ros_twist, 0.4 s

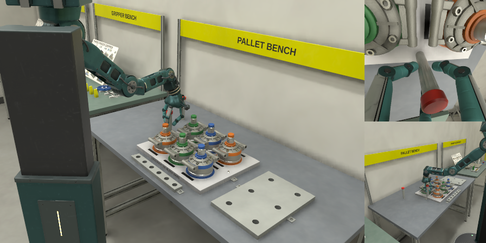R 489 -327 81, -5 22 -97, -20 95 23, 32, tips 0 -25 153, 21 12 152, -21 12 152. Base. Camera -1010 -385 764, 91 0 -41, 1 -100 2

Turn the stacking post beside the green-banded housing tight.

twist: {linear: {x: 0.003, y: -0.002, z: 0.000}, angular: {x: -0.01, y: 0.00, z: 1.10}}
gripper: {position: 0.032}
thumb: {thumb_x: 0.000, thumb_y: 0.000, thumb_z: 0.000}
index: {index_x: 0.000, index_y: 0.000, index_z: 0.000}
middle: {middle_x: 0.000, middle_y: 0.000, middle_z: 0.000}
cmd_vel: {linear: {x: 0.000, y: 0.000}, angular: {z: 0.000}}
